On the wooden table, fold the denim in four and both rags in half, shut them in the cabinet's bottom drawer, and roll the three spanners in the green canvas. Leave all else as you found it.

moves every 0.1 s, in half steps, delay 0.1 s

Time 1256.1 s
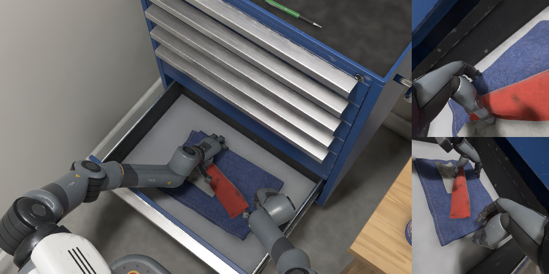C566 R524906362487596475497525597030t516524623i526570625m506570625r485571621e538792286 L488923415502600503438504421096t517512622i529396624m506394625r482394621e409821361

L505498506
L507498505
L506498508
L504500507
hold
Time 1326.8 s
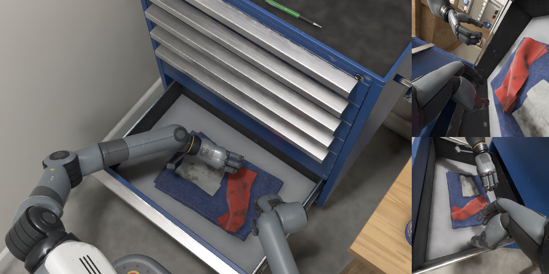C566 R525884349494597477471521593039t517519624i526575625m506574625r485575621e544818251 L502900401553584516425537555035t517479623i526428625m506427624r485427621e391827371

R476516510511470499500
R476516510511470499500
R476518510509470500500
R476518510509468500500
R478518509509470500500t500499500i500502500m500502500r500502500
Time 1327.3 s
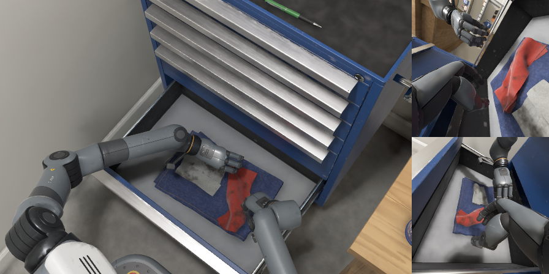C566 R518889353501599486442512581040t517518624i526575625m506575625r485575621e542820256 L502900401553584516425537555035t517479623i526428625m506427624r485427621e391827371

R478524509507470501500t500495500i500505500m500505500r500505500
R476530510505472502500
R476534510506472504500
R478534511506472504500
R477534512506472504500
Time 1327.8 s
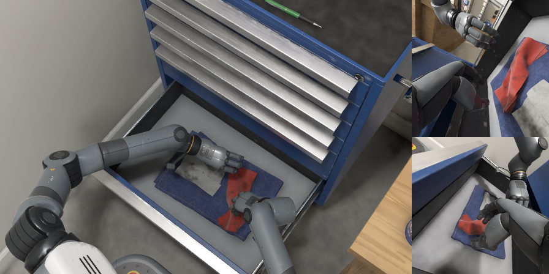C566 R513896355503600492424507564049t516514624i526579625m506579625r484580621e540822262 L502900401553584516425537555035t517479623i526428625m506427624r485427621e391827371

R476532510506474504500
R478532509506474504500
R478532511505472502500
R478532511505472502500
R478530509504474504500
